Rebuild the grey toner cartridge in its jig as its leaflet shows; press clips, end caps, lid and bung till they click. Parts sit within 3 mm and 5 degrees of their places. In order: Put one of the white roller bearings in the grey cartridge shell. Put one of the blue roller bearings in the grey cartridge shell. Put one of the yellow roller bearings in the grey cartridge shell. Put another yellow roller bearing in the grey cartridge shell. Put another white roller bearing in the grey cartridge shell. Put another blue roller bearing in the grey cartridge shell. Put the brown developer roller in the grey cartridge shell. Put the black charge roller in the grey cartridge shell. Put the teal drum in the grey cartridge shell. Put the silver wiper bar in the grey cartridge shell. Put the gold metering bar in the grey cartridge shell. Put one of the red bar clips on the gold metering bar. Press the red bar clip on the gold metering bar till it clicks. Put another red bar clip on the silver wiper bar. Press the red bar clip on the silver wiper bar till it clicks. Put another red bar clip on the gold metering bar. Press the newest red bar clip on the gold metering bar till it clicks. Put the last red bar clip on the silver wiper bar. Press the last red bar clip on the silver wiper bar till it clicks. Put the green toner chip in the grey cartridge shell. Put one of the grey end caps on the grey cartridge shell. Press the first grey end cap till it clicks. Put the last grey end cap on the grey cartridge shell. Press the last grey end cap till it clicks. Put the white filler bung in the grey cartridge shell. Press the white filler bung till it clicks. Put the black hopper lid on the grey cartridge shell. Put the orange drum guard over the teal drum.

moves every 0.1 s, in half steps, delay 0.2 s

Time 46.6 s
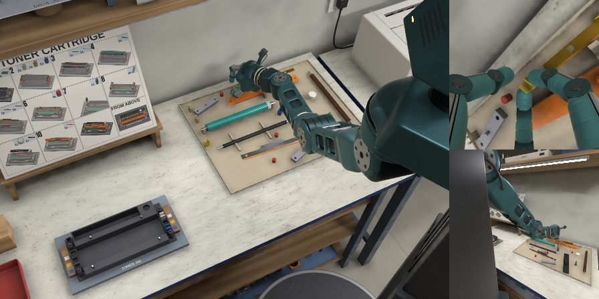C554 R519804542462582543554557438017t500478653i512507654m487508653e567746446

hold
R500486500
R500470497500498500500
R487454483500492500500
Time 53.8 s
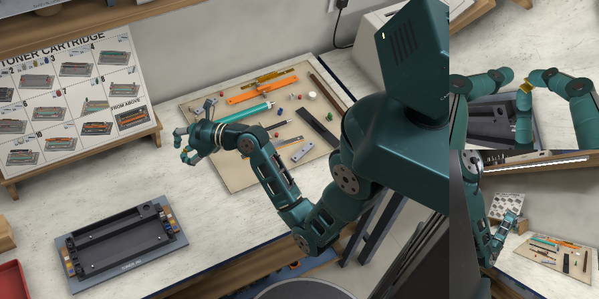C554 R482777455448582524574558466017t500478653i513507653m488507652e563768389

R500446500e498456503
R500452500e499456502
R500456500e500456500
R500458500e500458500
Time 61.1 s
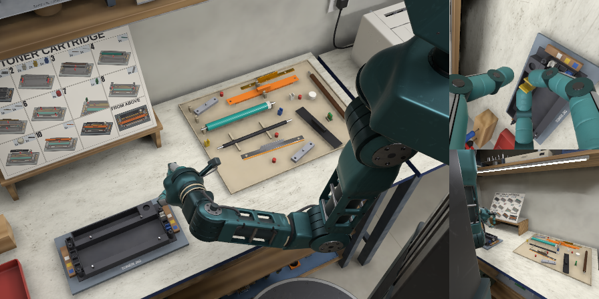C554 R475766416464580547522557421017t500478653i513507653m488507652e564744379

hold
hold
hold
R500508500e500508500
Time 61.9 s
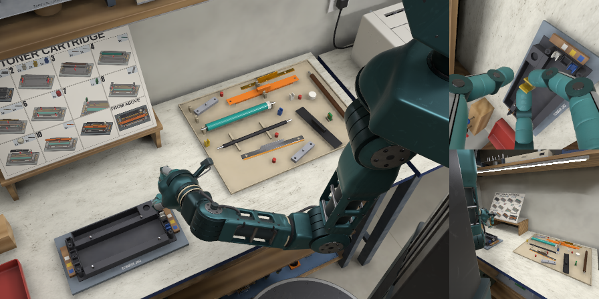C554 R472768414460580544527556422017t500478653i513507653m488507652e565746379

R500546500e500542500
R500542500e500542500
R500542500e500542500
R500540500e500542500
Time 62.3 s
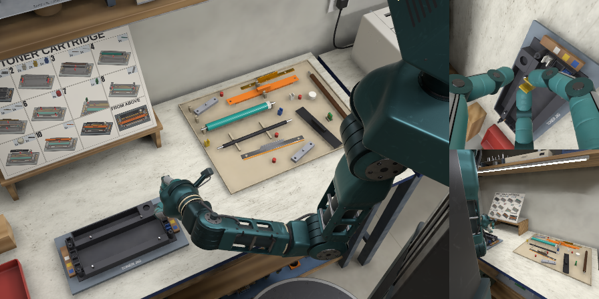C554 R472779414460580544526556422017t500478653i513507653m488507652e565755379

R500542500e500542500
R500540500e500542500
R500530500e497542500
R500516500e497530500
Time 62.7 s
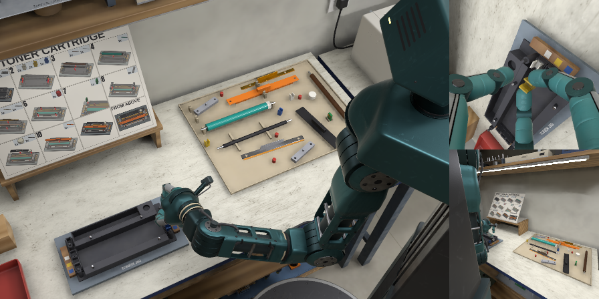C554 R472786414460580544526556422017t500478653i513507653m488507652e565764379

hold
hold
hold
hold
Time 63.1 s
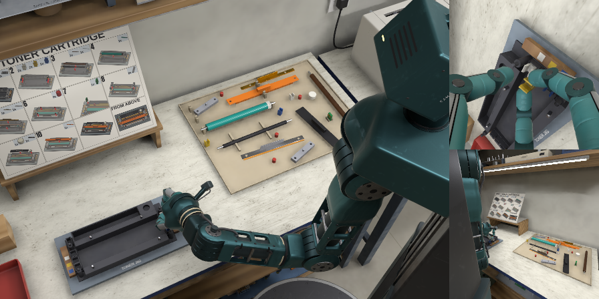C554 R472792414460580544526556422017t500478653i513507653m488507652e565770379

Rt500495500i499500500m500500501
Rt500481500
Rt500481500i498499500
Rt500482500i497498499m503498499
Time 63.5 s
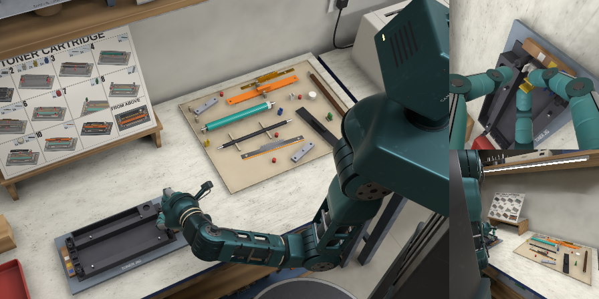C554 R472792414460580544526556422020t500475653i513508653m487508653e565770379

Ri495497498m505497498
Ri495497497m506496497
Ri494497496m507496496
hold
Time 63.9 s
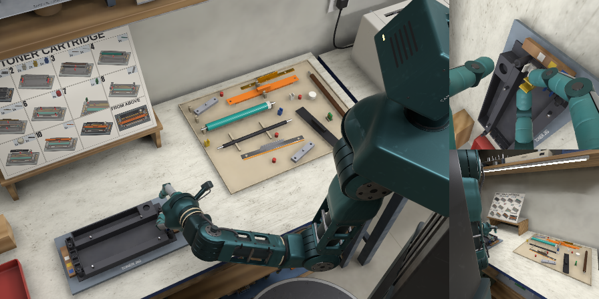C554 R472792414460580544527556422034t500454653i513507653m487508653e565770379

hold
hold
R500506500496500499500
R497512500490498500500
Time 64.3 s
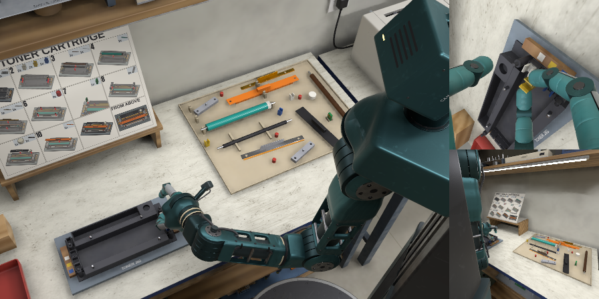C554 R472792414460580544527556422034t500453653i513507652m488507653e565770379

R496514499490498500500
R497516500490498500500
R496516499490498500500
R497514500490498500500
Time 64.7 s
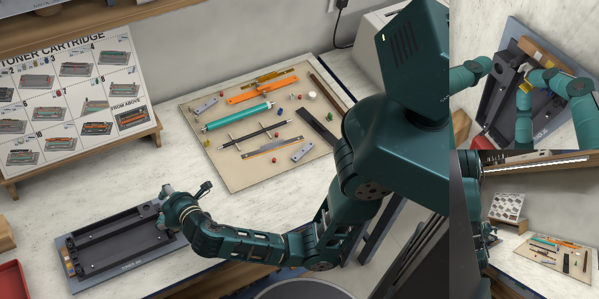C554 R472794414459583539527551419034t500453653i513507652m488507653e565770379

R498510499493498500500
R500508500
R503506502
R506502502
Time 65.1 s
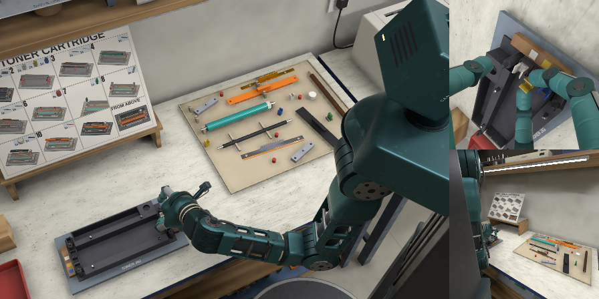C554 R471797414459585533528546416034t500453653i513507652m488507653e565770380

R504502501501500498500
R500504500504500495500
R494506498508500486500i499499500m501500500
R491508496511500478500
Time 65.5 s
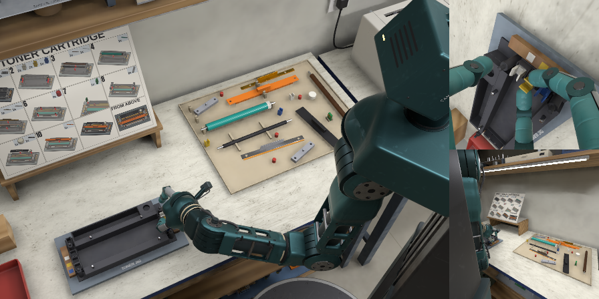C554 R472798414459585533529547416034t500453653i513508652m488507653e565770380

R491510496512500477500i497498500
R492510497510500480500i495497500
R495506496505500489500i493496498m501499499
R498504499i492495497
